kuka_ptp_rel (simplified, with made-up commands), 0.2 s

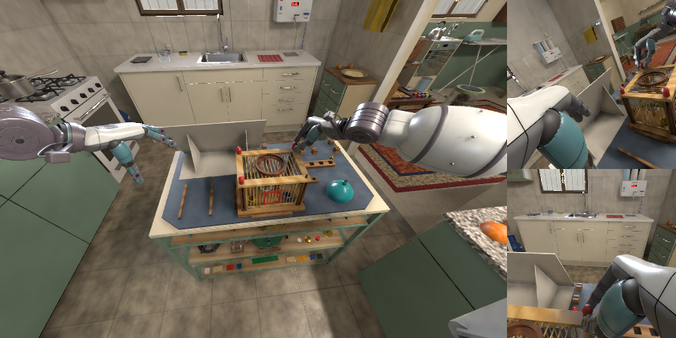R joints 87 80 -69 123 52 -43 84, 685 -311 221, 20 49 -85, 96 -29 6, 3, tips 22 40 153, 24 73 155, 9 55 82. L joints 121 71 -97 123 90 -34 11, 646 181 279, 8 -28 -96, -72 65 -25, 119, tips 21 14 152, 30 -129 154, 5 -130 155. Torso joints 450. Base. Head -14 46. Camera 209 -19 628, 68 -16 -72, -24 -97 0

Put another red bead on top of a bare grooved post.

R: PTP_REL {A1 -0.26, A2 0.01, A3 -0.03, A4 0.11, A5 -0.69, A6 0.21, A7 0.40}
R: GRIP(0.6)
